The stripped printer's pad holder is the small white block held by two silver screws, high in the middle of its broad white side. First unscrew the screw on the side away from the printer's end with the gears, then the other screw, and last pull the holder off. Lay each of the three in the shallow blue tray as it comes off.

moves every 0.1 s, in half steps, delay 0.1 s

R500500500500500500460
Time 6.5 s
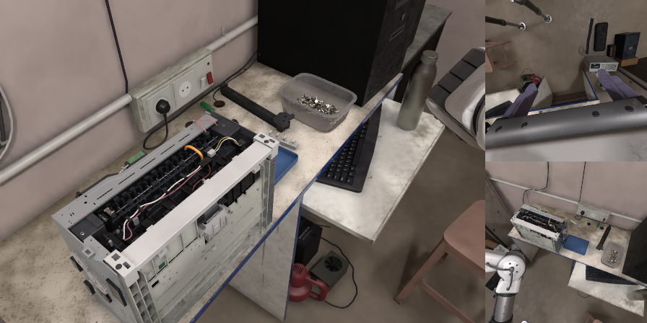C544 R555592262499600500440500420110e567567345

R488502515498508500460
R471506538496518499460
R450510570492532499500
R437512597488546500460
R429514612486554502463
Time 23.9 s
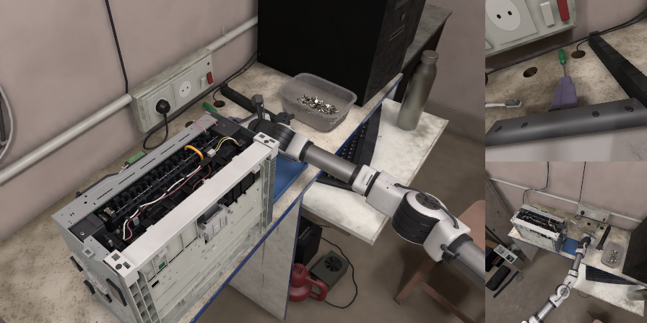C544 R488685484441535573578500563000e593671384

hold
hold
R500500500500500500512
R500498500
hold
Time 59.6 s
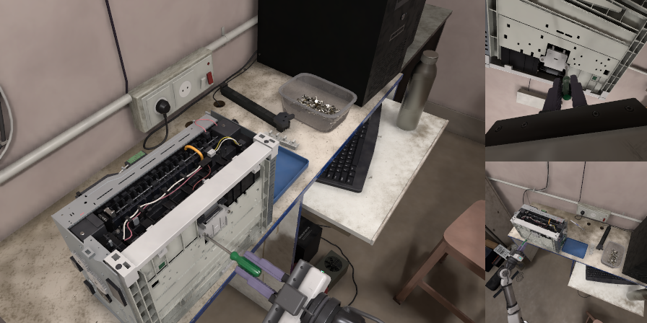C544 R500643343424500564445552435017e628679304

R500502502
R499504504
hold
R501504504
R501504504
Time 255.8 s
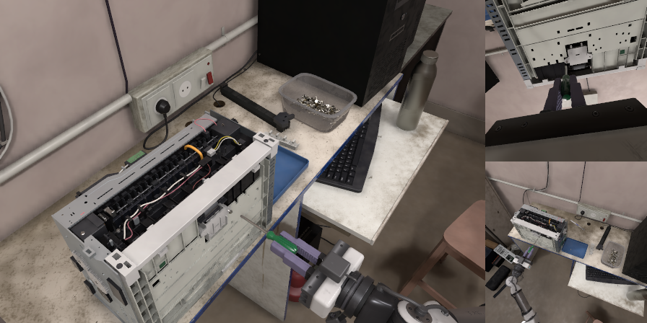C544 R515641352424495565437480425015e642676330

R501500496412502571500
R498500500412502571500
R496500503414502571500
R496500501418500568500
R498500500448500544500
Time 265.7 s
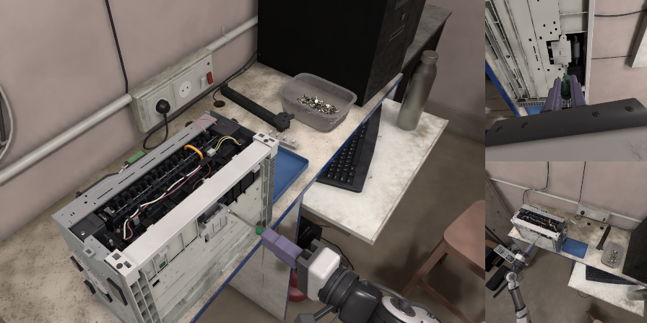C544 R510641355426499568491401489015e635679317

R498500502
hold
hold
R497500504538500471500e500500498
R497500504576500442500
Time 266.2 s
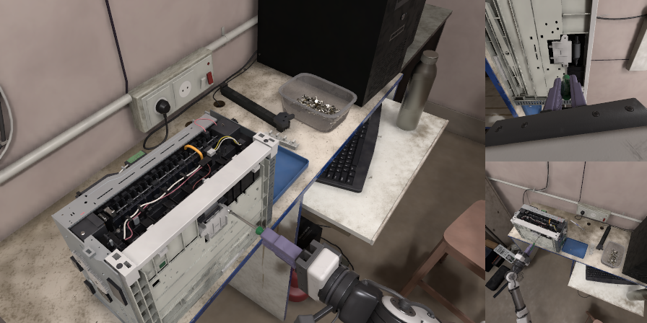C544 R510641355426499568487402484015e636679318

R497500504592500428500
R497500506595500426500e508494533
R499500506597500426500
R499500506597500426500e510488548
R499498506597500426500
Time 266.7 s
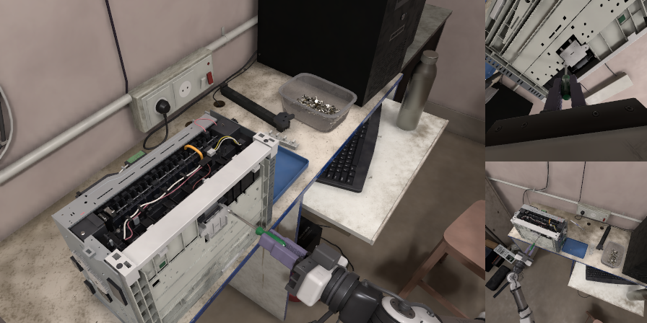C544 R510642355424495565439469427015e638677328

R499498506597500426500
R499498506597502426500e500474573
R499498506597502426500
R499498506597502426500
R499498508597504426500
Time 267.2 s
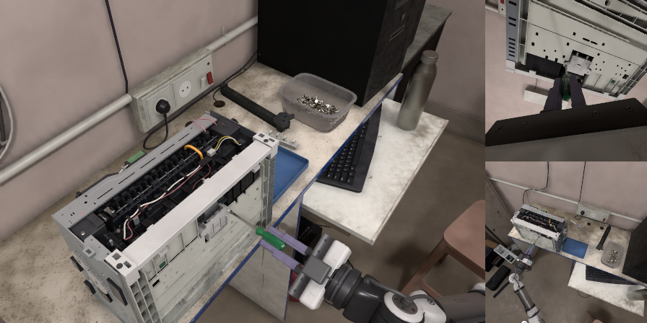C544 R510642355421495562453569445015e639669347

R497498506597504426500
R497498508597504426500
R497498508597504426500
R497500508597506426500
R497500508597508426500
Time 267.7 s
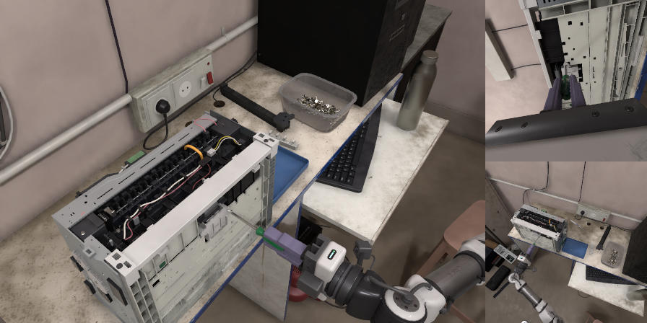C544 R510642354420498560514597522015e631653368

R497500510597508426500
R499500510597508424500
R498500512597508424500
R498500512597510426500
R496500512595512426500
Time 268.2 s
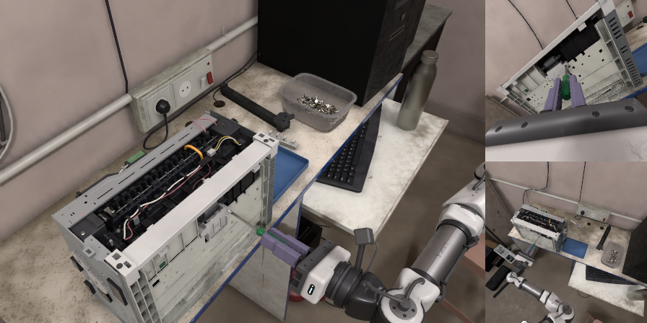C544 R510642354422499562561522576015e617633382

R496500512595512426500
R498500514590512431500
R498498516558510455500
hold
hold
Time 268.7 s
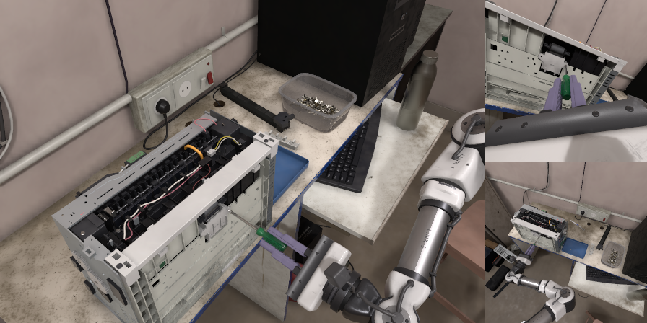C544 R509643353424497564553441561015e605617385

hold
R497500508
R496502499
R496502497502506500500
hold
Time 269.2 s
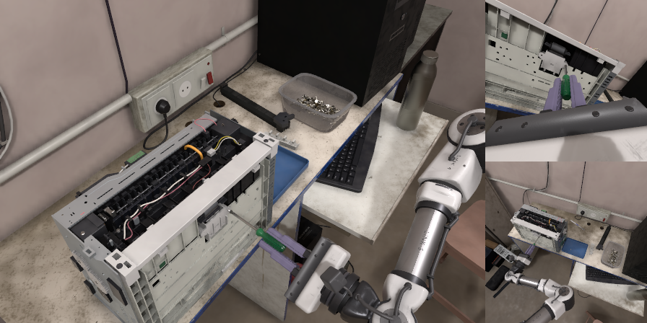C544 R509643352425497567555441559015e603618384

R500500500
R502500498
R502500498502500502500
R503502496e506512499
R504504497503500504500e511522495
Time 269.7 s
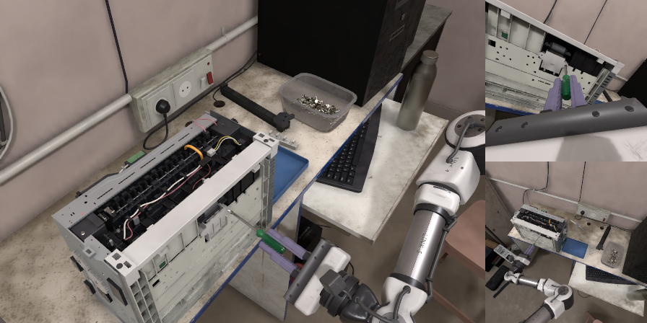C544 R509643352426495567556441558015e603619383

R504504497503500504500e513526496
R502508498507500509500e509528493
R503512496510500513500e508532489
R503516494514498516500e510538485
R505516495516498518500e516544484
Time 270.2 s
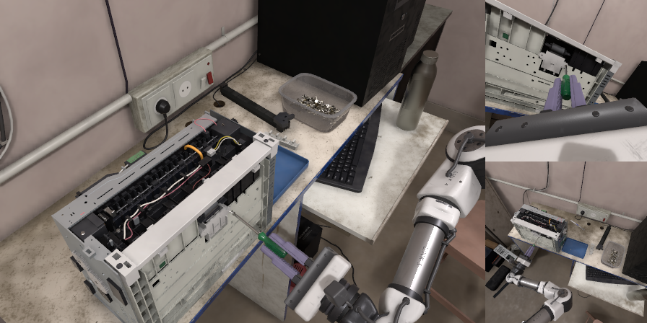C544 R510645351427484566561442554015e605627381

R505516495516498518500e519550480
R507516495516500518500e519548478
R507514493512500516500e515540482
R507510493511500511500e512530485
R507508493509500509500e512524487
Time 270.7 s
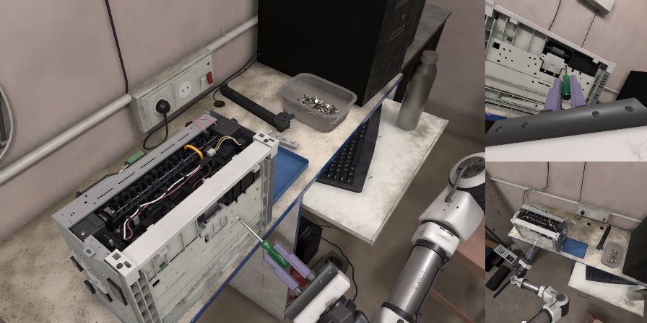C544 R512649350430465563569445546015e609638376

R507506493507500507500e511520489
hold
R502502500
hold
hold
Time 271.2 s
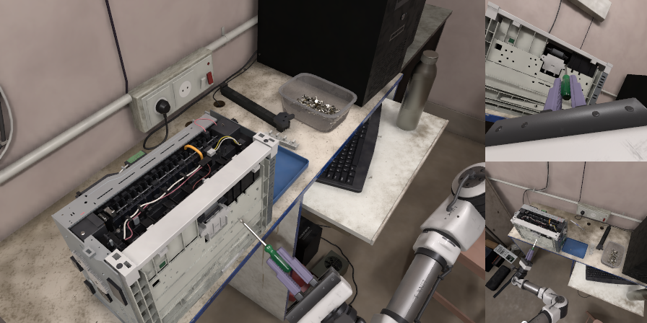C544 R513650349432461562571446545015e611641374

R505502505e512508498
R513508510e527514497
R526514518500502500500e543522496
R535518527500506500500e555528493
R544522536500506502500e563526494
R549528543500506502500e558512502
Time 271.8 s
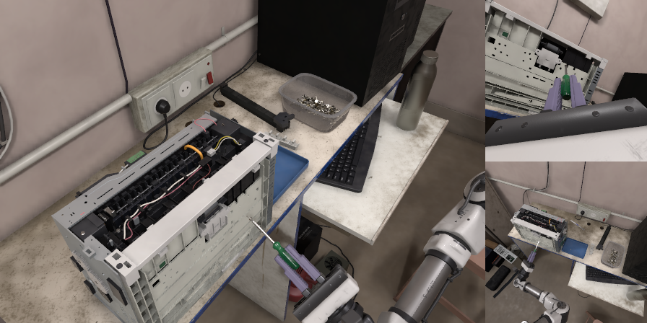C544 R518653354433461564573446543015e623646373

R552532551500508500500
R555534560500510500500
R554534566500510500500e567508497
R552534567500510500500e568510493
R547536569500510500500e551500499
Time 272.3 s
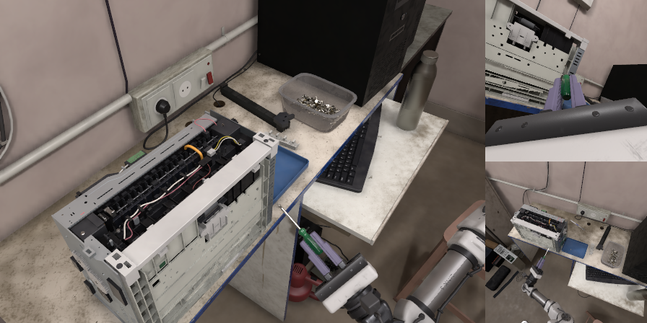C544 R532662369439460568576446537015e638647374

R541536570500510500500e536490505
R537532569498510500500
R531528567498508500500
R525526558500506500500
R520522549500506500500
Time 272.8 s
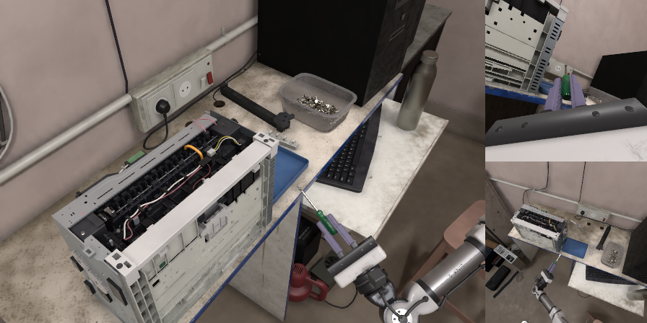C544 R542670386444461573578446531015e645645375

R513514536
R509508523500504500500
R505504511
hold
hold
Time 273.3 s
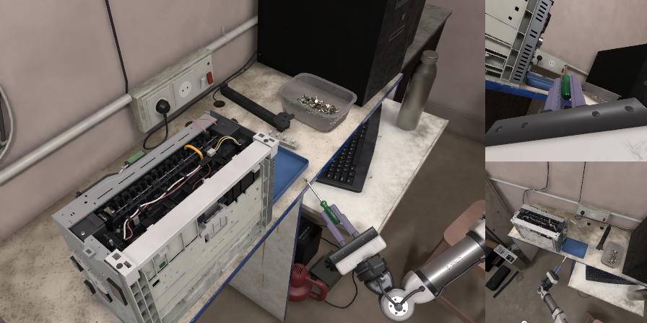C544 R545673393446461575579446529015e646645375

hold
R478510525498500498500
R459520551496500497500
R454522558493500495500
R459518549489500490500
R466516542487500488500
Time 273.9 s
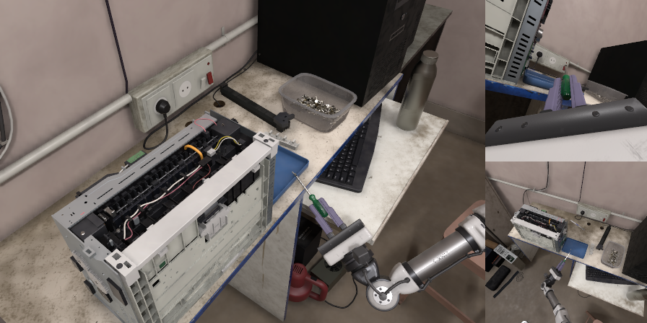C544 R538677403445464576578445530015e641645376

R471518536485500488500
R478518531483500488500
R483518524483500488500
R488514517485500488500
R490510513485500488500
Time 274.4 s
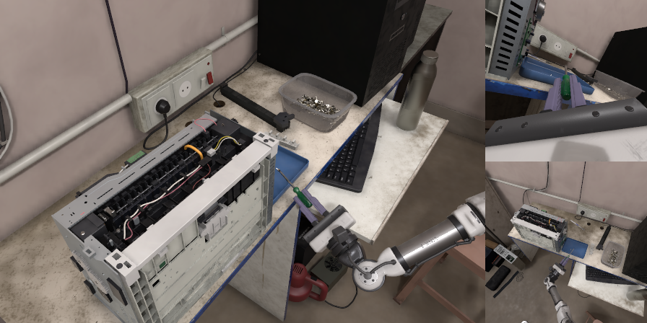C544 R531681411442481580572442538015e640642377

R493506509485500488500
R497502506483500488500
R499496504484500486500
R500492502482500485500
R500492500478502483500
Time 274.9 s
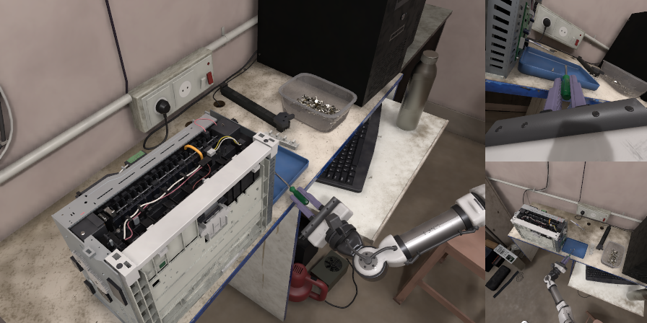C544 R530681412441499581565440547015e643638380

R500490502474502480500
R500490502474500480500
R500490502476500481500
R500492502478500483500
R497492504478500483500
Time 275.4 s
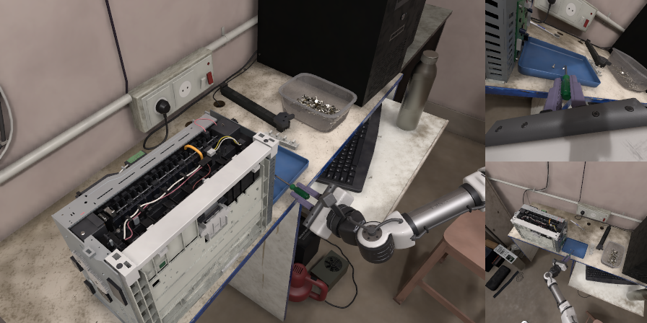C544 R530679413443526578555442560015e645629385

R499492504478502483500
R498492502482502485500
R498496500489500492500
hold
hold
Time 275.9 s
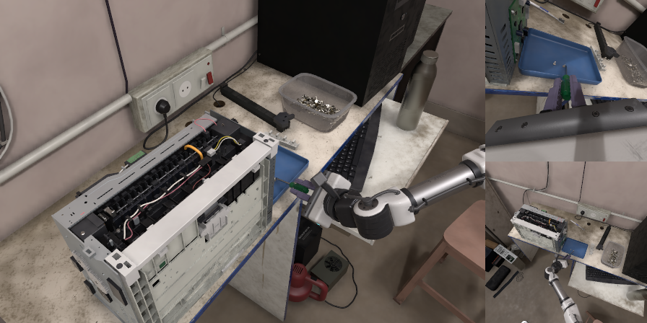C544 R529677413447544573549446568015e644623388

hold
R507484493511500508500
R515468482522500517500
R530458458531500524500
R547456438535500527500
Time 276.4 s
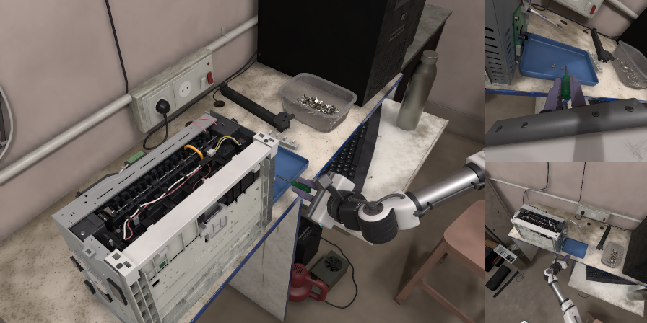C544 R532673410444532577553443562015e648626386

R561458419533498527500
R563462418529500526500e542532475
R533460452516510528500e516542474
R496456497503520535500
R479448534496532546500
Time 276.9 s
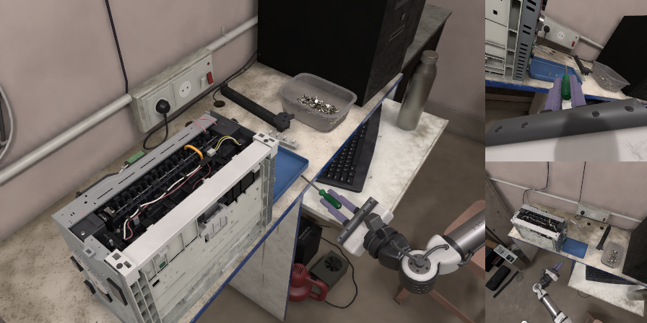C544 R543662395444500583570446547015e654636380

R485444549493540554500
R505454555491548555500
R520472559491552555500
R538496560491556551500
R553518557490560545500e445574426
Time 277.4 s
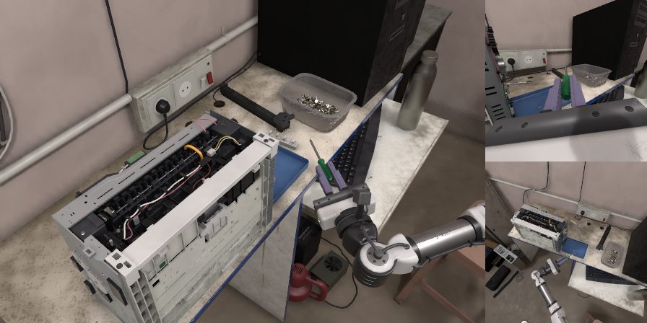C544 R544652409485489598598489514015e640653368

R568548551489564537500e445584400
R577576543488566531500e442576393
R583596529489564519500e440556405
R584608517489562511500e442538422
R580614505490556501500e445520442
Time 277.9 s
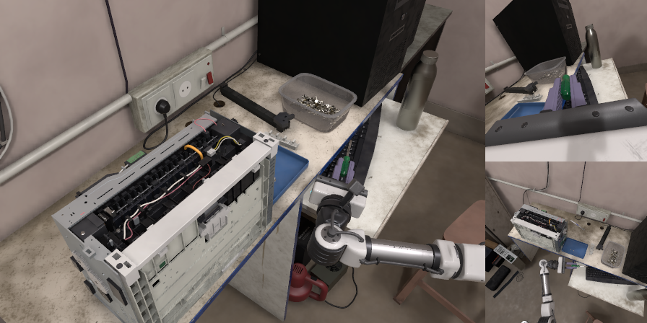C544 R564669420544502590589515456015e625670345

R571614495489550494500e446508463
R558606490489544489500e444496480
R542592485490538487500e441488492
R524566485491526489500
R510544487493516493500
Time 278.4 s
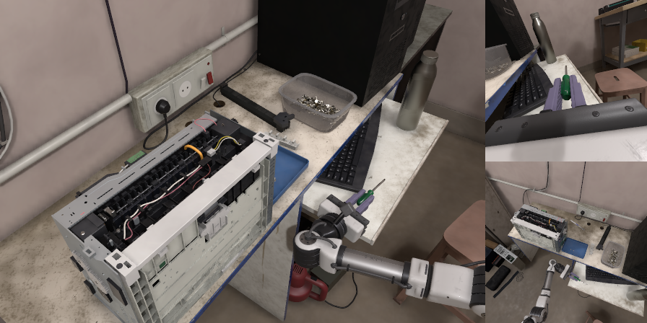C544 R579697418576504564564503424015e610669340

R510536499496508497500
R515540508
R511536510
R503526504
R500514500
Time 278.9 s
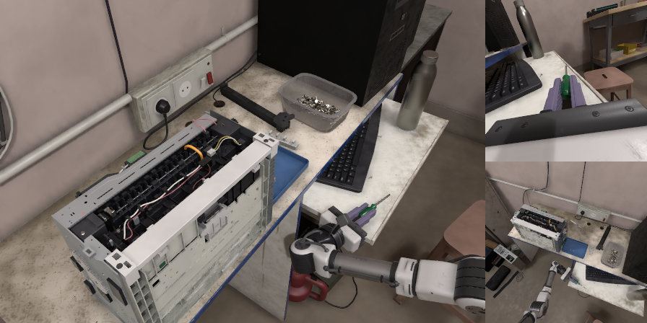C544 R582706418580504560560500420015e606666342

hold
hold
hold
R500512500
R500516500
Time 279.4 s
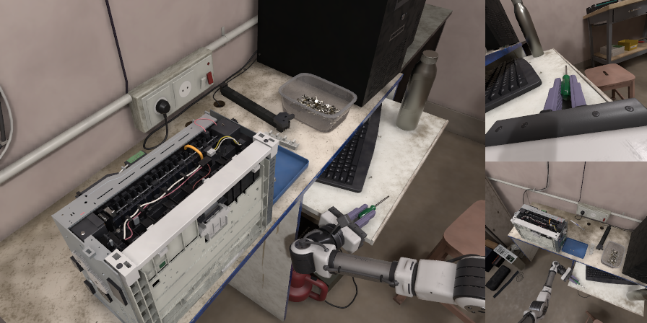C544 R582707418579506560560502420015e606666342

R502518498
hold
hold
hold
R503506496
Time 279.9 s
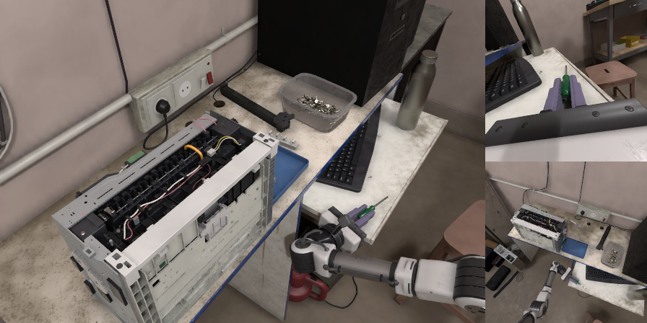C544 R581708419579508561561505421015e606666341

R503502496496502487521
R503500496
R502502498
hold
hold
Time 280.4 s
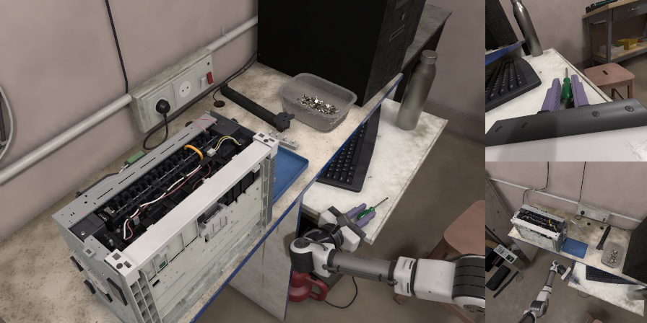C544 R581707418580506560560502420034e606666342

hold
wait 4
R491498489
R477488479
R454474466e478496483
R441464456498496498530e469502464
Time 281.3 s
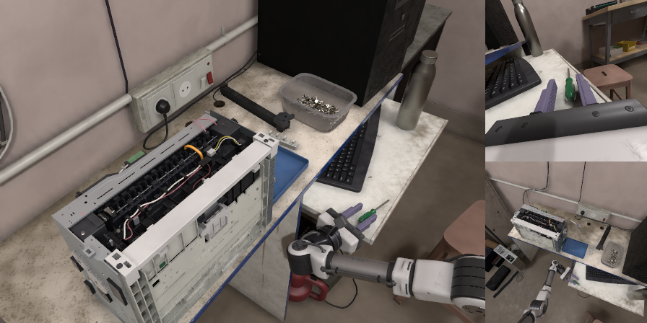C544 R578705416580505560560500420036e603666340

R438474447494488501500e486512454
R441488446487480504500e510520457
R432484436479468505500
R417472422475458507500
R414452418473452508500
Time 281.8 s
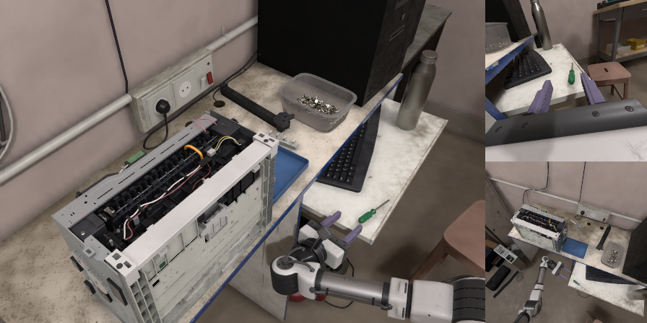C544 R561699401567515572574494433065e606671328

R417436422473448506500
R422418433477446505500
R423404443481446504500
R425392454486446502500
R427386460492448503500
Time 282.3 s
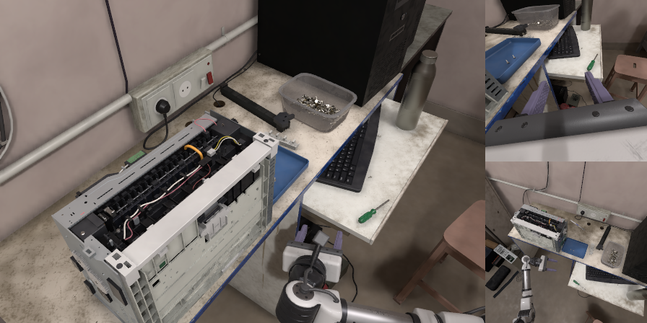C544 R540678383526535590597489477066e613676319

R428382466496448503500
R428380468499450504500
R429378470503452506500
R432378469507454509500
R434376469509456509500
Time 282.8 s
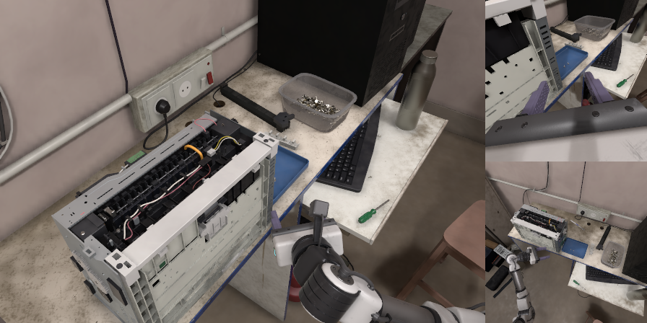C544 R521647375482537591597493522066e607673323

R436374467511458510500
R440372466513460512500
R444370464514462514500
R449370461514464516500
R453368459516464516500
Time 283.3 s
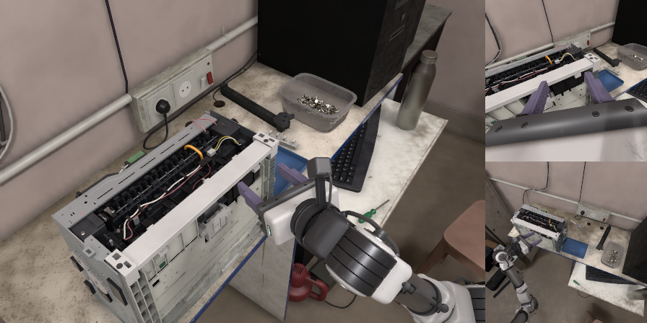C544 R505613366447523582584498555066e595665332

R459366460518466518500
R467370463517470520500
R478394469514476518500
R487426478509484511500
R493462489505492507500
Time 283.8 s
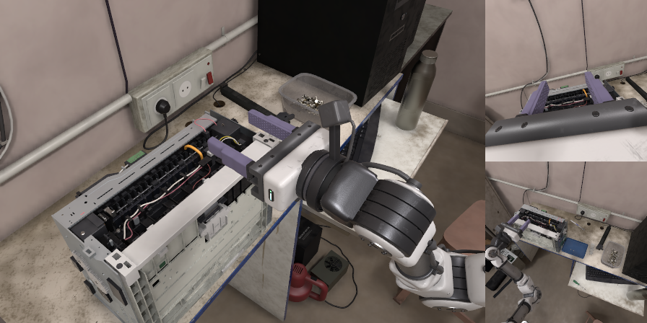C544 R497582356425503567567500575066e584655340

R497486496
hold
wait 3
R500502502
R500508502e501506506
R500518500e501514506
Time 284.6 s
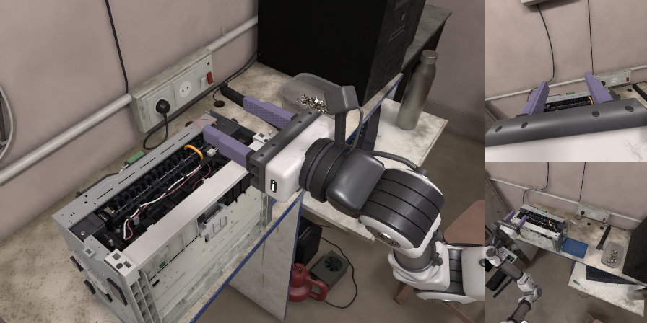C544 R496579355424500565565500576066e584655341

R500526500e499526504
R500534500e500534500
R500542500e502542500
R500550500e504546499
R500554498e506550497
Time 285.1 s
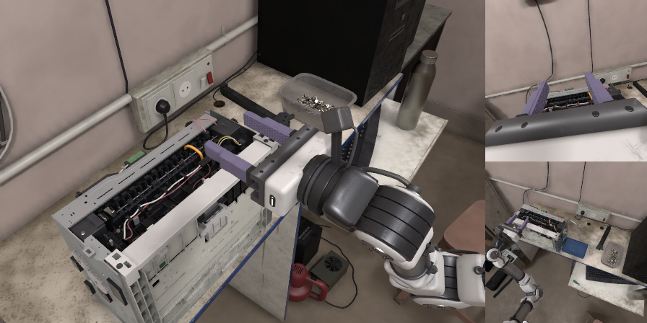C544 R496588355424500565565500576066e585664341

R500548498e502546498
R500544500e500544500
R500542502e498544500
R500544500e498544500
R500544500e498544500
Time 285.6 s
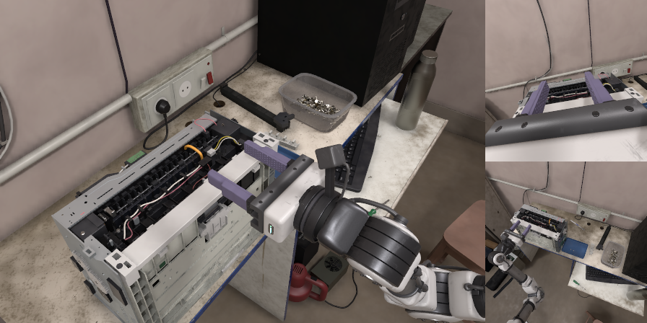C544 R496600355424500565565500576066e585676341

R500544500e500544500
R500546500e502544500
R500544500e500542500
R500540500e498542500
R500542500e498542500
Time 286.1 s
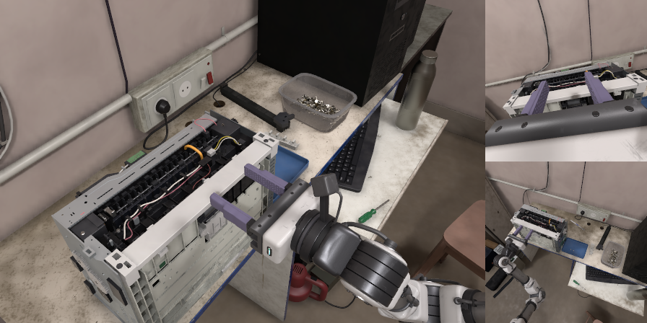C544 R496612355424500565565500576066e585688341

R500546500e500544500
R500544500e500544500
R500542500e500542500
R500540500e498540500
R500542500e500542500
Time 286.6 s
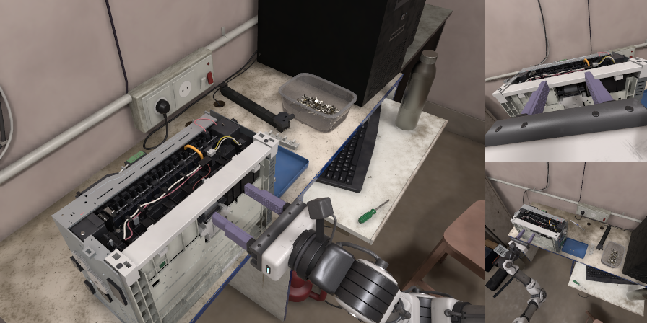C544 R496623355424500565565500576066e585699341

R500542500e500542500
R500542500e500542500
R500542500e498542500
R500542500e498542502
R500544500e500544500
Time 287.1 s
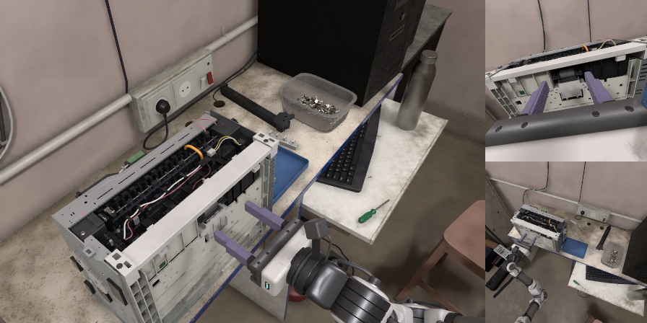C544 R496634355424500565565500576066e585711341

R500544500e500542500
R500542500e500542500
R500540500e498540502
R500536500e494538501
R500528500e492532503
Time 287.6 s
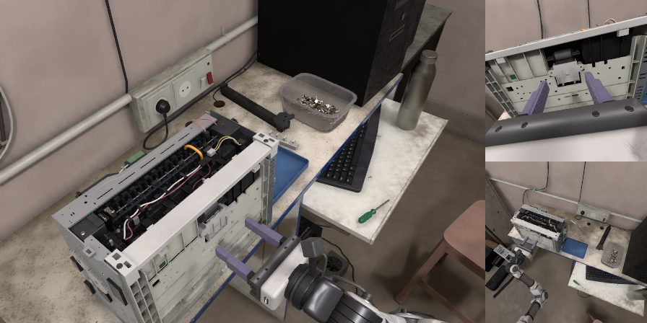C544 R496646355424500565565500576066e585722341

R500518500e494520503
R500510500
hold
hold
hold
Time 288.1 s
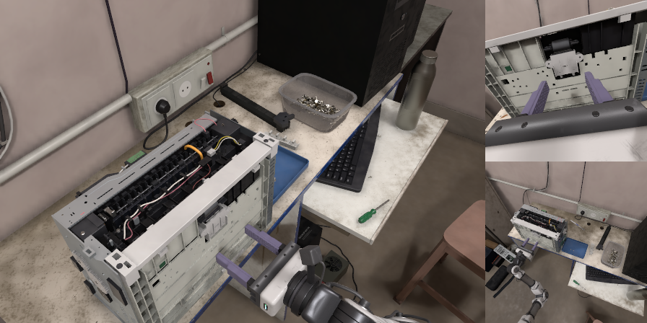C544 R496649355424500565565500576066e584724341

hold
R488502515500498500496
R474504529
R469504532
R473502525
R479500519
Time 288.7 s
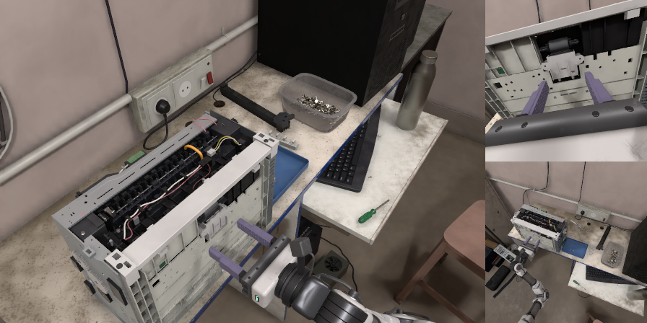C544 R491649360424500564564500576062e584723344

R484502514
hold
hold
R498500502500500500460
R500500500500500500460
R500500500500500500460
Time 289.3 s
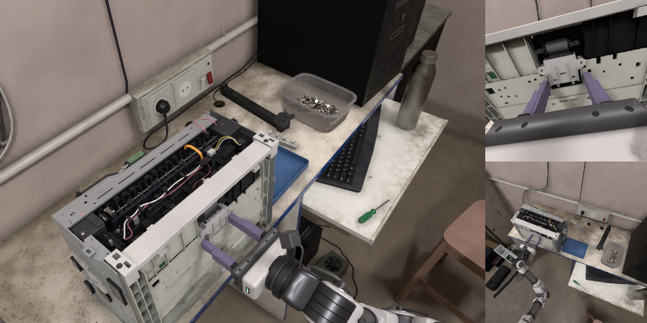C544 R489649363423500564564500577062e584722344

hold
hold
R502502502498502500460
R502502502498502500490
R502502502500502500490
R502502502500502500490
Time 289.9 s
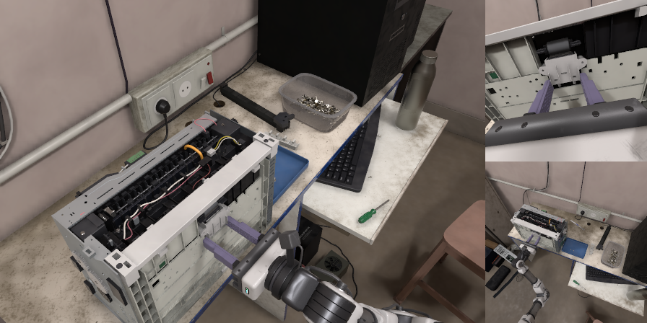C544 R489649362423500564564500577049e583722344

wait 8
R502502502502502502500
R502502502505500507500
R504502503509500509500
R504502501509502509500
R502502500505502507500
